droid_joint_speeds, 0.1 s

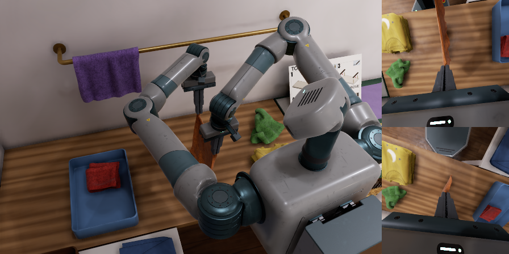R joints 109 5 -106 122 -88 72 -64, 427 55 1074, 13 -1 -99, 2 100 -1, 2. L joints 85 12 -80 76 89 -102 56, 647 17 1074, -13 3 -99, 15 99 1, 3. Torso joints 808. Base. Camera -296 489 2099, 62 -29 -73, -42 -91 0

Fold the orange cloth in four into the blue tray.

[0.16, -0.04, 0.12, -0.04, 0.17, 0.05, 0.38, 1.00, 0.21, 0.03, -0.09, -0.04, 0.21, -0.05, -0.12, 0.98, 0.011, 0.000, 0.000, 0.00]
